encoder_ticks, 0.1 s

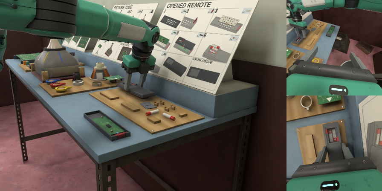R joints 82 9 -94 43 -72 72 -69, 767 -26 37, -6 35 -93, 99 15 -1, 51. L joints 34 35 -21 144 -106 85 2, 412 82 243, 29 -76 -58, -94 -33 -4, 110. Torso joints 550. Camera 397 -886 292, 41 86 -30, 90 -43 0
2983,2148,978,2540,1230,2872,1268,51,2437,2446,1811,3687,842,3011,2070,110,550

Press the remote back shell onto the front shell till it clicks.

2995,2152,981,2550,1232,2881,1277,41,2437,2446,1812,3687,842,3011,2070,110,550
